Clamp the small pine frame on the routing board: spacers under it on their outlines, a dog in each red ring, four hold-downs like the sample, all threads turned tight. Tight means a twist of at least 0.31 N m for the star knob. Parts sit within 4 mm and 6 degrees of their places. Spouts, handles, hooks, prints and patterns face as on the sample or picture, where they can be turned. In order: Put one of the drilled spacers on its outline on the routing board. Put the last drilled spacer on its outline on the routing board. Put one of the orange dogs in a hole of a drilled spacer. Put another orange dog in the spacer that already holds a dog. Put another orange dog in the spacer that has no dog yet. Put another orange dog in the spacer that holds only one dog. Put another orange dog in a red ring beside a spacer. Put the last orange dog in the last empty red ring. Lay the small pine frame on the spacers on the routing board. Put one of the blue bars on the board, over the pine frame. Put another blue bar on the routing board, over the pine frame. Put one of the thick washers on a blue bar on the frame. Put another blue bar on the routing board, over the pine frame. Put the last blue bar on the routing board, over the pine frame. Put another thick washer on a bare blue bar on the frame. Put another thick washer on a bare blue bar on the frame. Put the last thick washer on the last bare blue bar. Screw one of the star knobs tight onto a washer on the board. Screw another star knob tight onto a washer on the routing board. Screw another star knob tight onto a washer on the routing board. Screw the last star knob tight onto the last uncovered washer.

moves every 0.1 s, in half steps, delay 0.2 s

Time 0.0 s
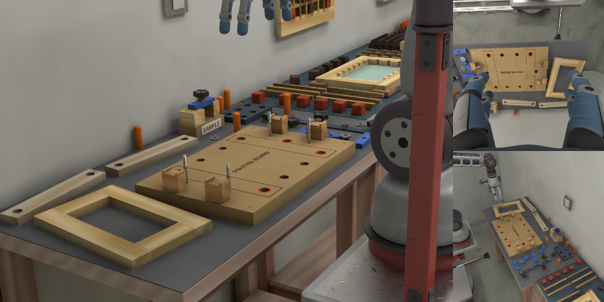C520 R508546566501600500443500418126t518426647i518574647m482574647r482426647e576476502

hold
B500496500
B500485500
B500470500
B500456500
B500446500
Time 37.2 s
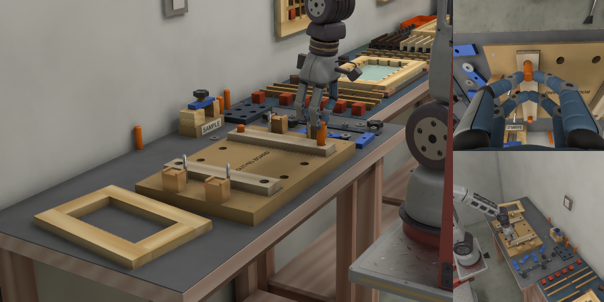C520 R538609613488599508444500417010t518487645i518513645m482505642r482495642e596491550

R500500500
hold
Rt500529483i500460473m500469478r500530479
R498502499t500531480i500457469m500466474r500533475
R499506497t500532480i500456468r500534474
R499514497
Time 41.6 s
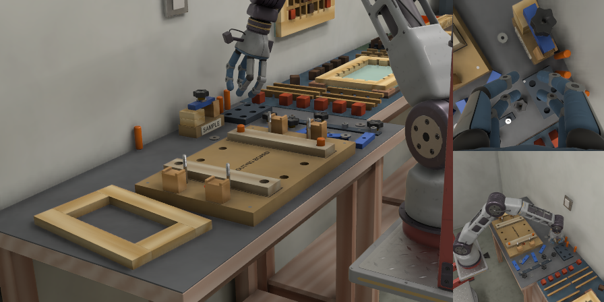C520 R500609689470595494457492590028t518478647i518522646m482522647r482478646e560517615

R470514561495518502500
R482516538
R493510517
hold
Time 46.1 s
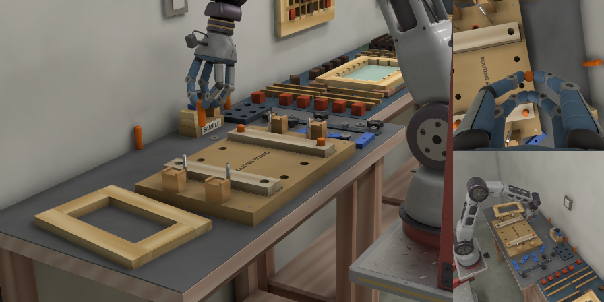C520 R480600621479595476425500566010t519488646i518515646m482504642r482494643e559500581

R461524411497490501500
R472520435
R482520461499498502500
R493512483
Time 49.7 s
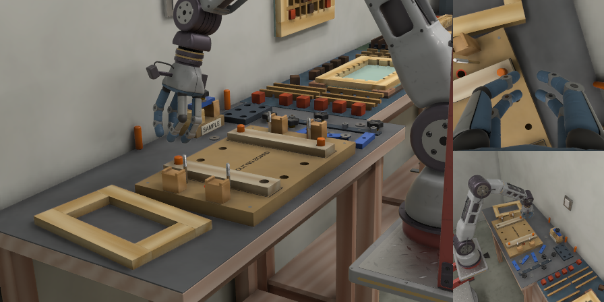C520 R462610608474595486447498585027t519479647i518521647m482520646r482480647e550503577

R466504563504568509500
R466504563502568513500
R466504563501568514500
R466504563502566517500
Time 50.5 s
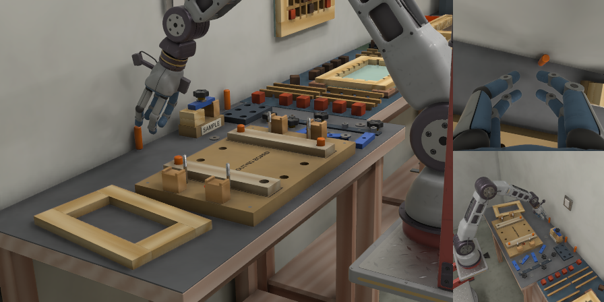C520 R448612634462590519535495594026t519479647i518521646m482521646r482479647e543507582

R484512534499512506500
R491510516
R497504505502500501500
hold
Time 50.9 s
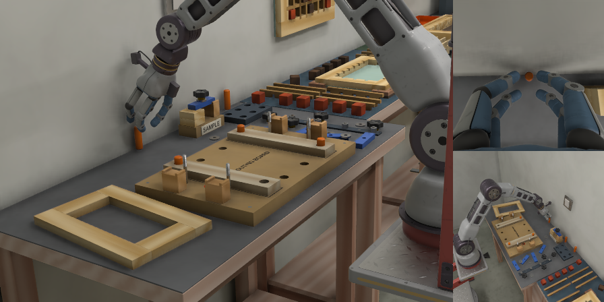C520 R442614646459587527556500583026t519479647i518521646m482521646r482479647e538512586

hold
R500512500
R500522500
R500520500
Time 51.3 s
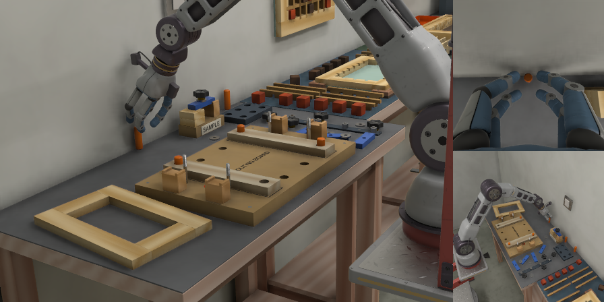C520 R442615646459587528556500583026t519479647i518521646m482521646r482479647e537512586

hold
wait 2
R500502500
R500506500
R500512500
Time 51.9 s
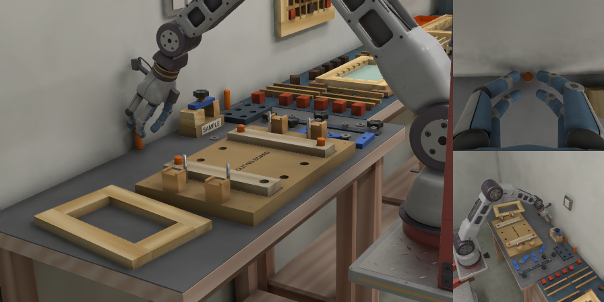C520 R442618646459587528556500583026t519479647i518521646m482521646r482479647e536513587

R500512500
R500512500
R500512500
hold
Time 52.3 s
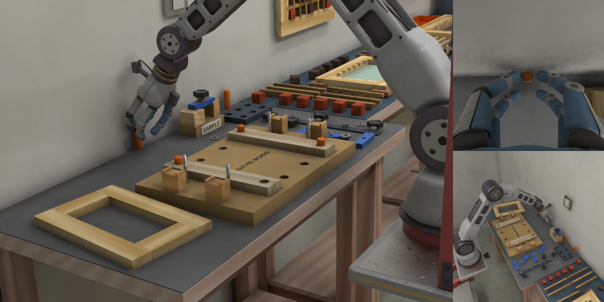C520 R442619646459587528556500583026t519479647i518521646m482521646r482479647e536514588

hold
hold
R501500498t500504500i500497500m500497500r500504500
R501502498t500506500i500493500m500495500r500505500
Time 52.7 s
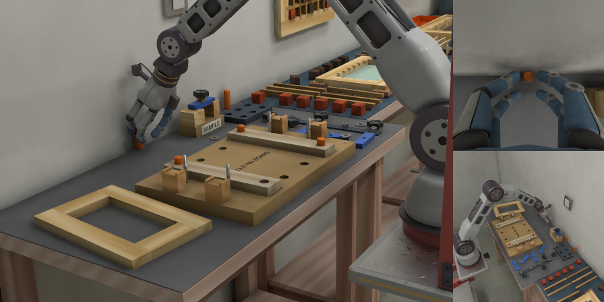C520 R442621646459587528556500583026t519479647i518521646m482521646r482479647e535515588

Rt500506500i500490500r500505500
Rt500506500i500495500m500495500r500505500
Rt500501500i500500499m500495500r500505500
Ri500501499m500495500r500505500
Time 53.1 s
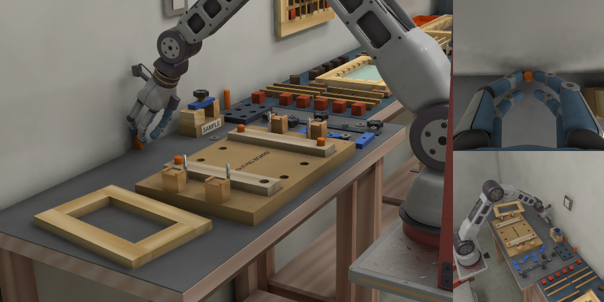C520 R442621646459587528556500583015t519484647i518515647m482516647r482484647e535515588

Rt500511495i500482493m500487494r500513494
R500498500t500522489i500468484m500475485r500526485
R500490500t500529484i500460476m500468478r500532478
R503480495i500462477m500473482r500528481
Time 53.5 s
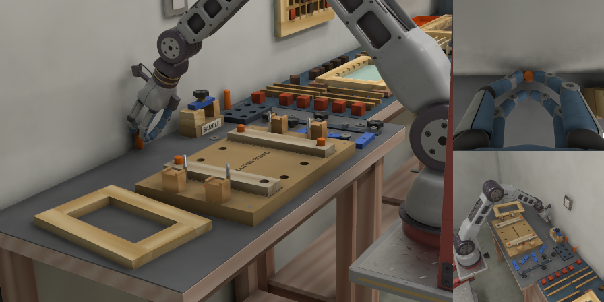C520 R442621646459587528556500583012t519486647i518514646m482507644r482494644e535515588

R517472477500498500500r500527482
R532468454499492497500
R548464433499478493500
R560468419498464487500
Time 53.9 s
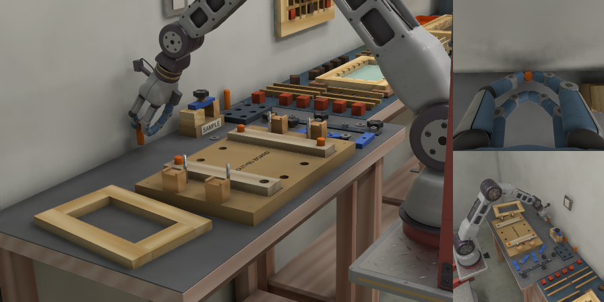C520 R444617643459587528555499584010t519487646i518513646m482505642r482495643e537512586

R565470412498452487500
R566474411496444486500
R567476409495440488500
R569480410496440491500
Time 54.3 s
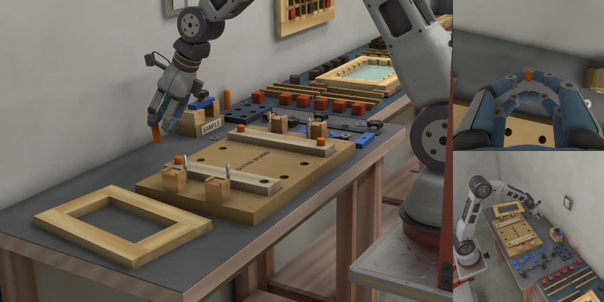C520 R457610626460590515530497595010t519487646i518513646m482505642r482495643e549503578

R574484413495440493500
R575490415495438497500
R579494417494438499500
R580498418493440501500
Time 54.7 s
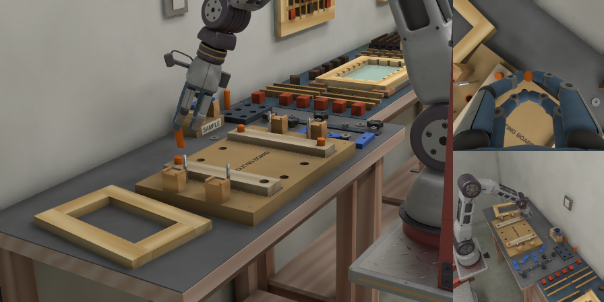C520 R472606606463593496487499599010t519487646i518513646m482505642r482495643e562497571

R582498419494440503500
R581500421492440507500
R582500419491440509500
R579502420493444510500
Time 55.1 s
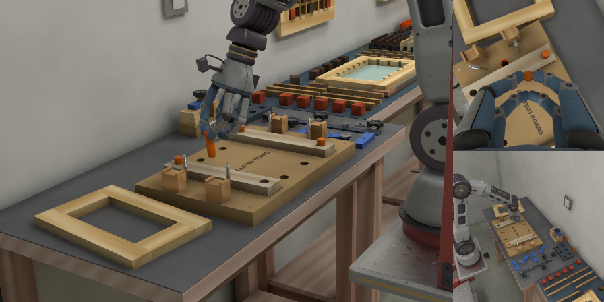C520 R489606588466591477446502584010t519487646i518513646m482505642r482495643e574493565

R577502424493456510500
R570504429494470508500
R553508449496484503500
R533512468
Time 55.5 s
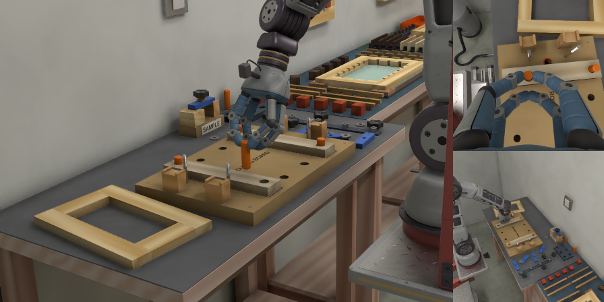C520 R505606572471587461420500560010t519487646i518513646m482505642r482495643e584491559

R514510487498498499500
hold
R500500500
hold
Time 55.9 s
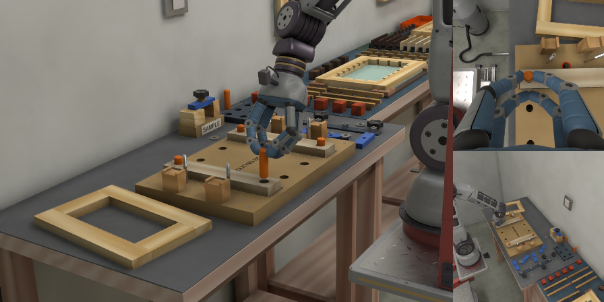C520 R511608566472587459417500556010t519487646i518513646m482505642r482495643e590491555

hold
R500502500
R501506498
R501514498
R500522500
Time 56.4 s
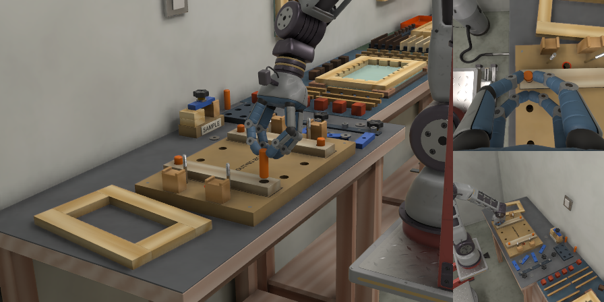C520 R511608565472587458417500556010t519487646i518513646m482505642r482495643e589491555

R499528502
R500530500
R500530500
R500526500
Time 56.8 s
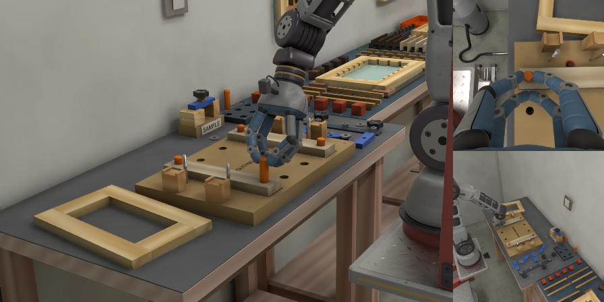C520 R511613565472587458417500556010t519487646i518513646m482505642r482495643e586491557

R500514500
hold
hold
Rt500521489i500470484m500479488r500521487
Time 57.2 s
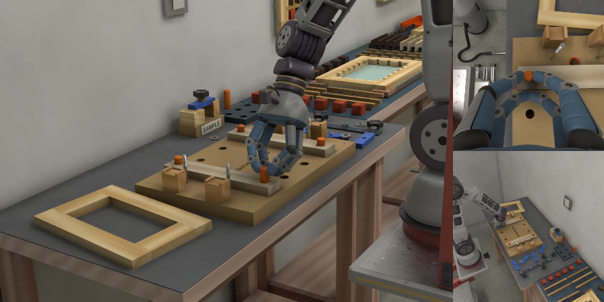C520 R511617565472586458417500556010t519487646i518513646m482505642r482495643e582491559

R500500500t500507497i500489496m500493497r500508497
Rt500499500i500500501m500500501r500500501
R500500500501500498500i500501500m500501500r500499500
R499498497507500495500
R499496497515500490500t500500499m500500499r500500499
R499494497525500484500t500498499i500502499m500502499r500498499
R499494497532500479500t500494500i500505500m500507501r500492501
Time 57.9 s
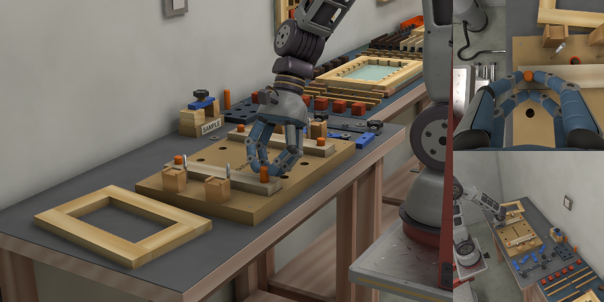C520 R512617565473588460417501556015t519485647i518516646m482507643r482493644e583491559

R497492496536500476500t500494500i500507500m500510502r500490502
R495492497537500474500t500497501m500510503r500490503
R496492495537500474500i500501500r500493502
R497492496535500478500m500504501
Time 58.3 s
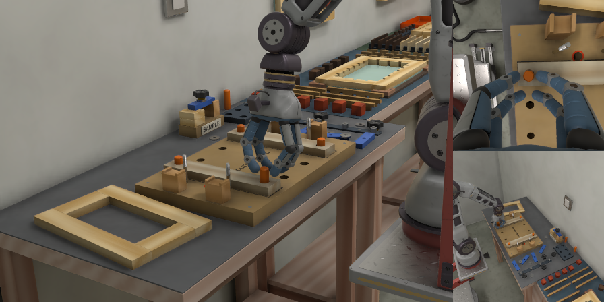C520 R512616565487597480417500556024t519480646i518520646m482513644r482487644e586491556

R496494498528502481500m500502501r500497501
R496496498521502486500m500502501
R498498499511500492500
hold
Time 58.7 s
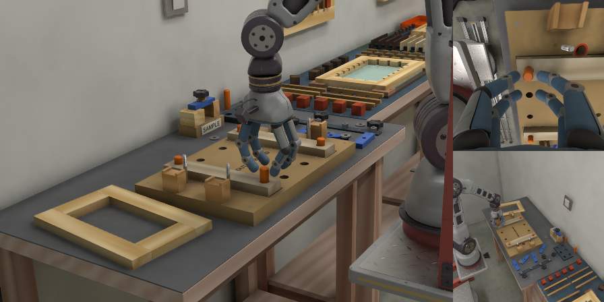C520 R511614566503600504417500556026t519479647i518521646m482520646r482480646e582491554

hold
R500500500500500500500
Rt499502500m500498500r500502500
Rt499506500i500496501m500495500r500505500
Rt500506500i500492501
Rt500506500i500490500m500495500r500505500
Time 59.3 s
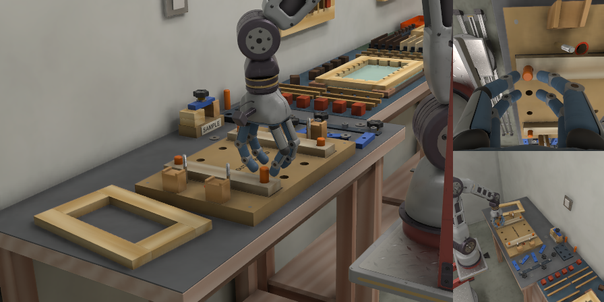C520 R511614566506599509417500556025t519480647i518521646m482520647r482479647e580491554

Rt500501500i500494500m500495500r500505500
Ri500499499m500495500r500505500
R500502500t500509496i500488495m500491496r500509496
Rt500523489i500469483m500474485r500526485
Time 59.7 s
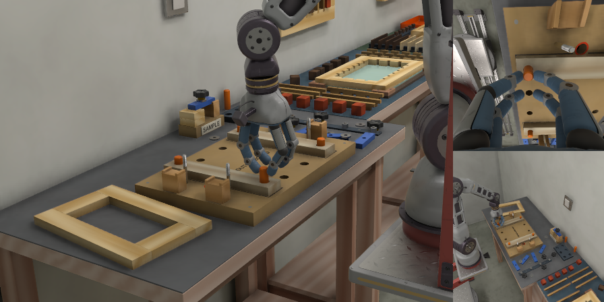C520 R511614566506599509417500556014t518485647i518515648m482515647r482485647e580491554

Rt500533481i500456470m500463473r500537473
R500506500t500534479i500455467m500466474r500534474
R500512500i500454467m500467476
R500518500t500532480r500533476
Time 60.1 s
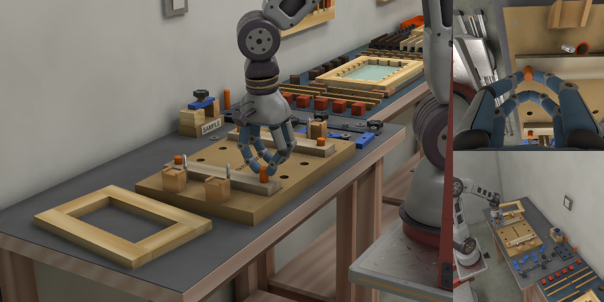C520 R511614566506599509417500556011t518487646i518514646m482505642r482495642e580491554

R500520500
R500520500m500467476
R500520500
hold
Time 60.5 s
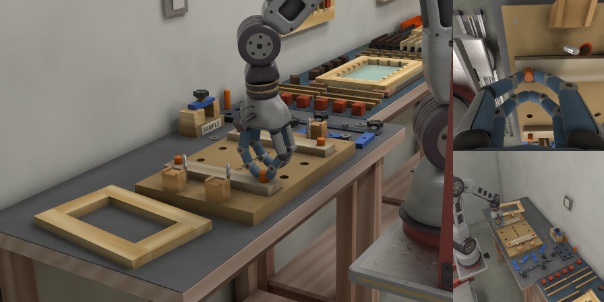C520 R511616566506599509417500556010t518488646i518514646m482505642r482495642e578492554

Rt501533479i500453465m500466474r500535474
hold
hold
R502506501t500518491i500472486m500481489r500520489
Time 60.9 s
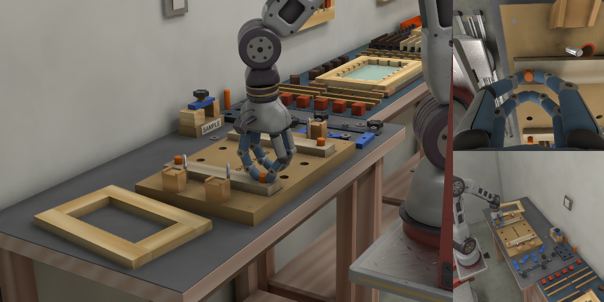C520 R511618566505599509417500556010t518488646i518514646m482505642r482495642e577492554

R502502501t499500500i500499500m500499500r500501500
Ri500500501m500501500r500500499
Rt500500499i500501500r500500499
Rt500500499r500500499
R500500500i500501500m500500499
R500486500t500496500i500505500m500504500r500496500
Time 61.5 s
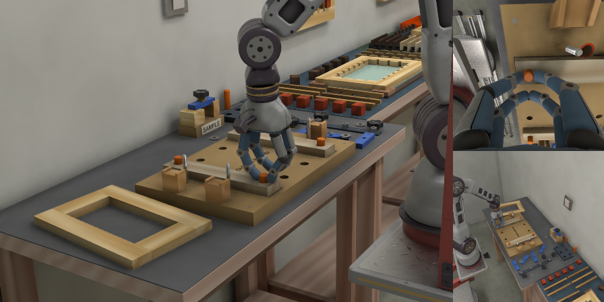C520 R511617566506599509417500556013t518485646i518515647m482507643r482493643e577492554

R500470504t501492500i500508500m500511502r500489502
R496456532502504501500m500512503r500488503
R493456564501510503500t500496500i500503500m500510503r500490503
R491470593503518506500m500506502r500494502
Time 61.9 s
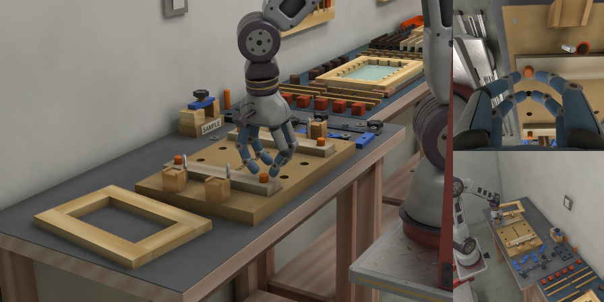C520 R511613567506599509417500556026t518479646i518521646m482513643r482487644e579491554

R490488608506524510500m500504501r500496501
R490500615507532513500t500501501m500502501
R489504617506536514500
R488506616505538516500
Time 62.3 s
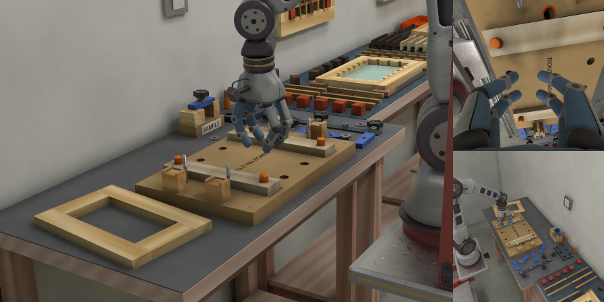C520 R509608586502599511427494568030t518477646i518523646m482521646r482479646e582491556

R488504616506538519500
R489504614506538519500
R489504614504538518500
R488506616502538517500
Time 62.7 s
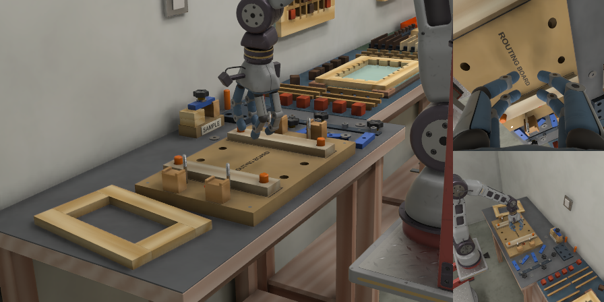C520 R507609611493599514449485585029t518478647i518523646m482522647r482478646e577492562

R489504617501538519500
R489504617501538519500
R489504614500536521500
R489504614500536521500
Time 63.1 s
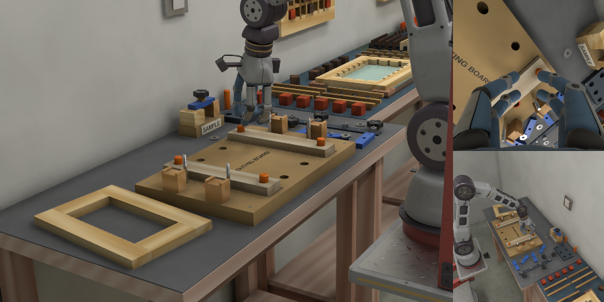C520 R504610635485597517476480595029t518478647i518523646m482522647r482478646e572494571

R489502614499536520500
R489504614497536519500
R489504614496536520500
R489504614497536523500
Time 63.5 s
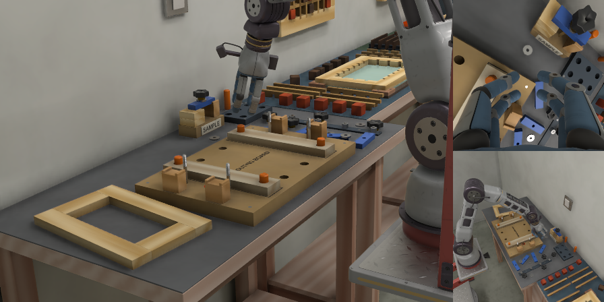C520 R501610659476595521505480598029t518478647i518523646m482522647r482478646e567498583

R489504614495534522500
R490504615495534522500
R490506615493534521500
R489504614493532521500
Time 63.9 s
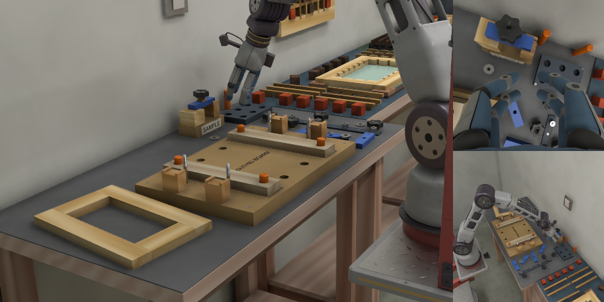C520 R498611683468592524532487594029t518478647i518523646m482522647r482478646e563505598

R487504613494526520500
R490504608495520513500
R491508597498512508500
R492510573500506504500
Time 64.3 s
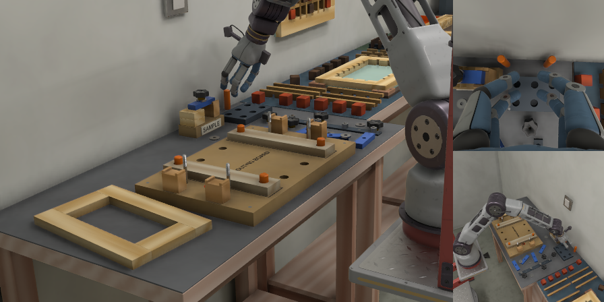C520 R496612707460588527553498585029t518478647i518523646m482522647r482478646e561515613

R494514545
R497508519
R500504504
hold
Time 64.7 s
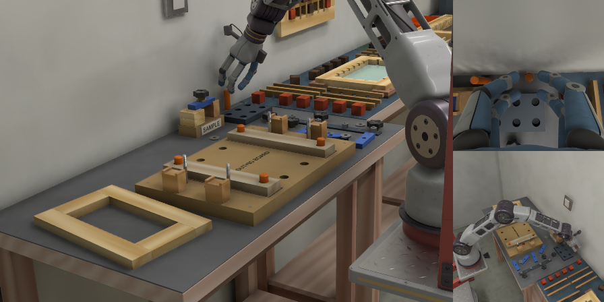C520 R494614721459587527556500583029t518478647i518523646m482522647r482478646e558525624

hold
R500512500
R500524500
R501532498
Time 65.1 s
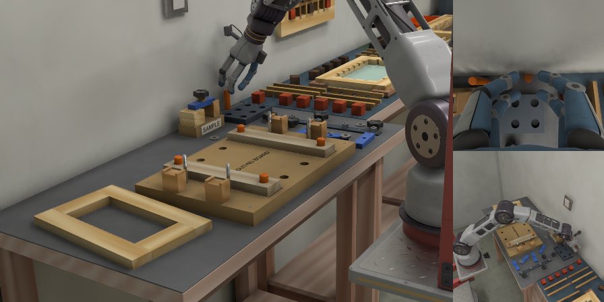C520 R495614721459587528556500583029t518478647i518523646m482522647r482478646e558526624

R501528498
R500520500
hold
hold
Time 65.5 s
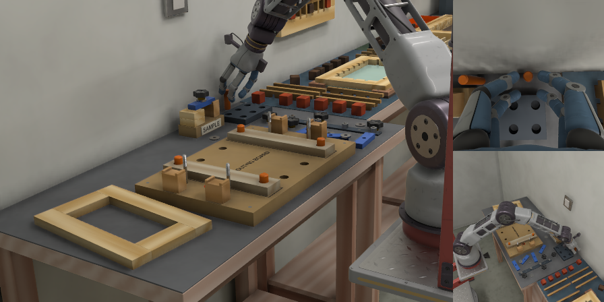C520 R495621721459587528556500583029t518478647i518523646m482522647r482478646e558527626

hold
R501502498t500504500i500497500m500497500r500502501
R501504498t500508500i500493500m500493500r500506501
Rt500506500i500490500m500490500r500509500
Rt500506500i500495500m500495500r500506500
Rt500505500i500495500m500495500r500506500
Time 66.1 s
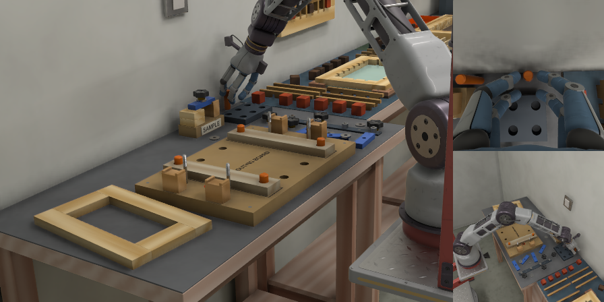C520 R495621721459587528556500583022t518482647i518520646m482519647r482480647e558528626

Rt500506497i500492497m500493497r500507497
Rt500515492i500476489m500479489r500521489
R500498500t500524486i500464478m500469480r500531480
R498488499t500525486i500463477m500472482r500528482
